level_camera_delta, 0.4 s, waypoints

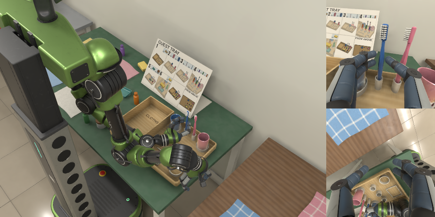R 132 1130 662, 0 100 0, -94 0 -33, 54, tips 0 -36 146, 12 35 146, -12 35 146. L 117 1197 1054, 60 0 80, 80 0 -60, 19, tips 0 19 146, 12 -18 146, -12 -18 147. Base. Camera 1312, 0 72 69, 100 0 0

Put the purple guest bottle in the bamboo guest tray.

R500500500t500500500i500500500m500500500 L479473486485500497499t500500500i500501500m500500500 B500500500
